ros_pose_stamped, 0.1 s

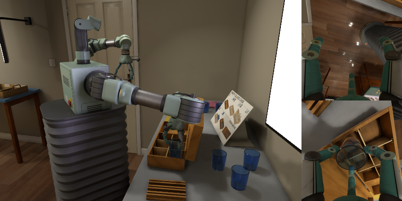R 394 -269 132, 0 0 -100, 26 97 0, 67, tips 0 -43 146, 35 20 146, -36 20 146. L 397 311 406, 0 0 -100, 0 -100 0, 142, tips 0 82 147, 71 -41 147, -71 -41 147. Base. Camera -229 -1033 670, 50 81 -29, 85 -53 -1
right_pose: {position: {x: 0.3943, y: -0.2690, z: 0.1317}, orientation: {x: -0.130, y: -0.992, z: -0.002, w: 0.002}}
right_gripper: {position: 0.0675}
right_thumb: {thumb_x: 0.0000, thumb_y: -0.0428, thumb_z: 0.1459}
right_index: {index_x: 0.0353, index_y: 0.0204, index_z: 0.1459}
right_middle: {middle_x: -0.0364, middle_y: 0.0205, middle_z: 0.1460}
left_pose: {position: {x: 0.3966, y: 0.3113, z: 0.4061}, orientation: {x: -1.000, y: 0.000, z: 0.001, w: 0.000}}
left_gripper: {position: 0.1421}
left_thumb: {thumb_x: 0.0000, thumb_y: 0.0820, thumb_z: 0.1466}
left_index: {index_x: 0.0711, index_y: -0.0410, index_z: 0.1465}
left_middle: {middle_x: -0.0711, middle_y: -0.0410, middle_z: 0.1465}
base: {forward: 0.0000, left: 0.0000, turn_left: 0.000}

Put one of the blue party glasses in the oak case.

right_pose: {position: {x: 0.3942, y: -0.2690, z: 0.1124}, orientation: {x: -0.130, y: -0.992, z: -0.002, w: -0.003}}
right_gripper: {position: 0.0526}
right_thumb: {thumb_x: 0.0000, thumb_y: -0.0245, thumb_z: 0.1416}
right_index: {index_x: 0.0134, index_y: 0.0081, index_z: 0.1389}
right_middle: {middle_x: -0.0139, middle_y: 0.0073, middle_z: 0.1383}
left_pose: {position: {x: 0.3964, y: 0.3113, z: 0.4062}, orientation: {x: -1.000, y: 0.000, z: 0.001, w: 0.000}}
base: {forward: 0.0000, left: 0.0001, turn_left: 0.000}
